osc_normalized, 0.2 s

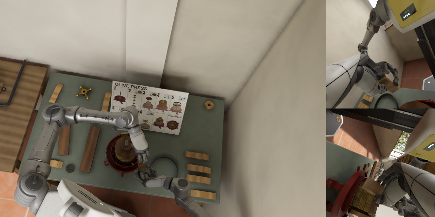R 402 -131 173, 62 70 -35, -74 67 4, 29, tips 15 27 134, 26 72 136, 7 73 135, -11 47 60. L 430 -101 246, -26 -23 -94, 62 70 -34, 16, tips 15 -32 134, 26 -63 136, 7 -64 136, -11 -43 71. Base. Camera -9 -191 1769, 44 4 -90, 32 -94 11

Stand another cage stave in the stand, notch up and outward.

[0.000, 0.000, 0.000, 0.000, 0.000, 0.000, 0.73, 0.000, 0.000, 0.000, 0.000, 0.000, 0.000, 0.000, 0.000, 0.000, 0.000, 0.000, 0.000, 0.000, 0.000, 0.000, 0.000, 0.000, 0.000, 0.88, 0.002, -0.018, 0.000, 0.000, 0.015, -0.003, 0.000, 0.024, 0.000, 0.000, 0.000, 0.000, 0.000, 0.000, 0.000]
